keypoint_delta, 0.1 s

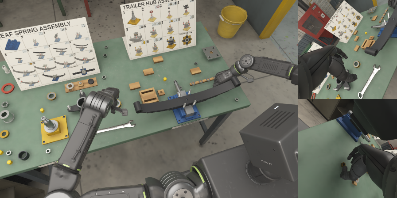R 411 970 621, -2 100 7, -96 0 -29, 13, tips 15 21 91, 14 58 92, 5 36 63, -8 34 55, -18 33 51. L -109 755 392, 0 100 0, -14 0 -99, 38, tips 13 -5 104, 12 -74 105, 6 -37 62, -8 -34 55, -18 -33 50. Base. Camera 988, 3 88 48, 100 -3 0

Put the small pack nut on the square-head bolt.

R500516500495499499504499501t500500500i500500500m500500500r500500500l500500500 L500500500501500505500500496t500500500i501499500m500500499r500500499l500500500 B500500500
